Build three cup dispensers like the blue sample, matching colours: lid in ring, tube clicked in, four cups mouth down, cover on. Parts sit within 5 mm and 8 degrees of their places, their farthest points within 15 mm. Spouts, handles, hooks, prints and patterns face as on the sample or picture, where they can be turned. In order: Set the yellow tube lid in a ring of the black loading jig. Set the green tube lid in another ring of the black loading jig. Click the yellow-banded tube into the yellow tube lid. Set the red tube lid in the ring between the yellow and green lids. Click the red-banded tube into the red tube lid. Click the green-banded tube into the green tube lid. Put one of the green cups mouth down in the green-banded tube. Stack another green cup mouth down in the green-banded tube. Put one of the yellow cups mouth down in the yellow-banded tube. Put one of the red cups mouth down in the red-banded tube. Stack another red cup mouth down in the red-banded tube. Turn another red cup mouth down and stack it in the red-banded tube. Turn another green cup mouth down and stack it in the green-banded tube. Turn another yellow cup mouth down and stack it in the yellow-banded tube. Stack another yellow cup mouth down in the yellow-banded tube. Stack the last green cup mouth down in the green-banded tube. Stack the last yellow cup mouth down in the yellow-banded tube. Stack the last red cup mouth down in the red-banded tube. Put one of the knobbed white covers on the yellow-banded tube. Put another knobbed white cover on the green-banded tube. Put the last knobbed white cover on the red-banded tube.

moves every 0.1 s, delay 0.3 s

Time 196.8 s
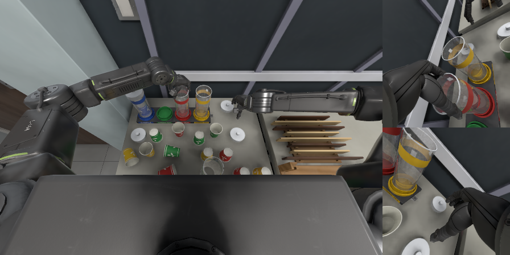C562 R555629341500600500491500600074t513496605i517583605m503583605r489584602l477583588e614549285 L489619360496600506422501437075t510509603i517421607m503423605r489425602l477424591e410570304 E500563

L499502499
L499502498501500500500
hold
R504499499500501500500 L499502499t500480504i499507501m500506500r500502500l500499500
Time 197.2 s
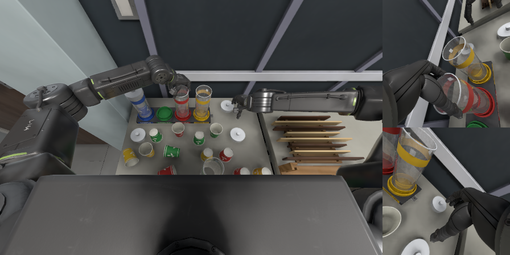C563 R555629340500600499491501600074t513496605i517583605m503583605r489584602l477583588e614548283 L489619359495600505422499437074t511509604i518421607m503423605r490425602l477424591e410569303 E500563

R514497499500503500500 L499502499500501500500t500497501i500501500m500501500r500501500l500499500
R524495499500507500500 L499501498t500500499i500499500m500499500r500499500
R530496499500513500500e512505481 Lt500499500i500498500m500498500r500498500l500499500
R532497499501519500500 L499500498t500500499i500497499m500497500r500497500l500498499
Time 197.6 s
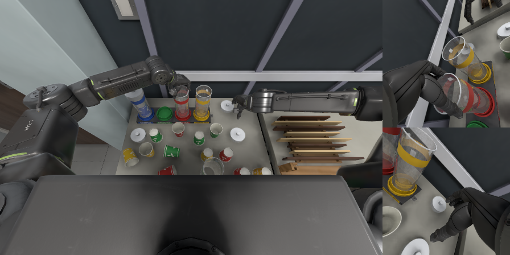C563 R555629340500600499492501600074t513496605i517583605m503583605r489584602l477583588e615548282 L489619359495600505422500437076t511510603i518421607m503423605r489425602l477424591e410569303 E500563

R532498499501522500500 L499499499m500498500
R530499500500521500500 L499493499t500503498i500496499m500497500r500496500l500497499
R526503500500518500500 L499482499500501500500i500494498r500497500l500497499
R519506499500513500500 L501469494500504500500
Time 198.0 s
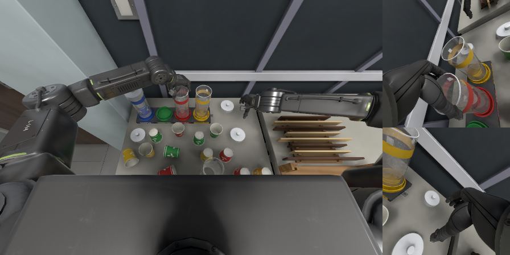C563 R566627340500600500509500600074t513496605i517583605m503583605r489584602l477583588e619549275 L489618358495600505422499438078t511511602i518420607m503421605r489423602l477423591e409569302 E500563

R510505499500508499500 L505460482499511500500t500500501m500496500r500496500l500497499
R504502499 L509460467499517500500t501499501i500494498m500491499r500491500l499494497
L514467453499520499500t501498502i500493498m500491499r500488499l499492495e493485499
L517477444499520499500t501499501i500492497e493489498
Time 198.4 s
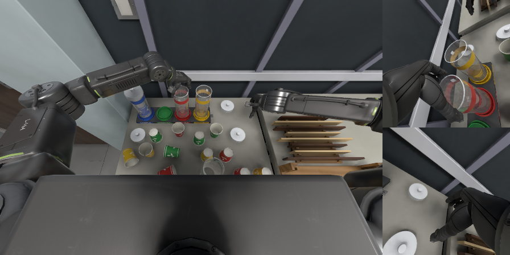C563 R574629340499600500529501596074t513496605i517583605m503583605r489584602l477583588e620551273 L489612358495600505420500440081t511514601i518417606m503418605r489420602l477419590e408566303 E500563

L519485439498521500500m500497499l500495497
L520490438498522500500t501500500r500499499
L521493437498522500500
L521496438498522499500
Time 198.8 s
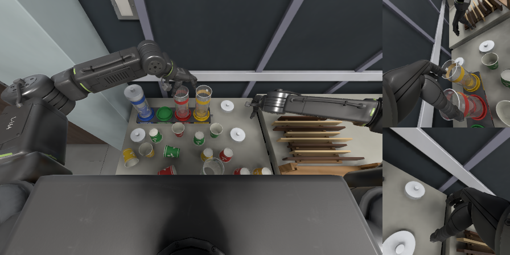C563 R575629340500600500530500595074t513496605i517583605m503583605r489584602l477583588e620551274 L495601339497600505407499463081t512512602i518412605m503409604r489408602l477413586e405562302 E500563

L520499438498523500500
L520502439498523500500
L521505439498523500500e517505509
L521507439498523500500
